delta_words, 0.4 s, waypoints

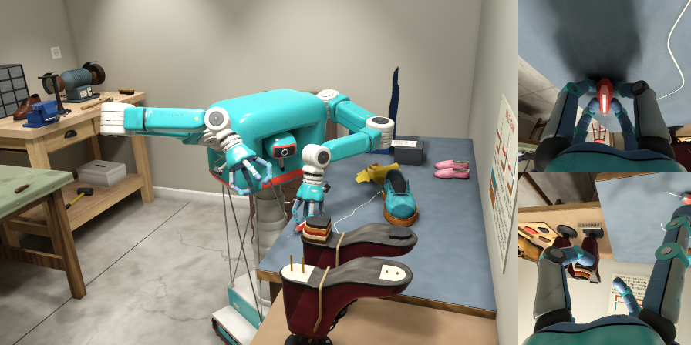R -32 458 1062, 46 77 -44, 88 -33 34, 40, tips 0 -27 111, 96 0 109, 0 26 111, -96 0 109. L 107 652 1220, -18 96 -22, 98 20 3, 24, tips 0 19 123, 18 0 123, 0 -18 122, -19 0 122. Base. Camera 668, -2 36 93, 100 6 0

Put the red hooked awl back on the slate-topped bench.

R near 1 open 1t500500500i500500500m500500500r500500500 L up 1 near 1 tipaway 0 close 12t500504501i497500499m500531479r530500480
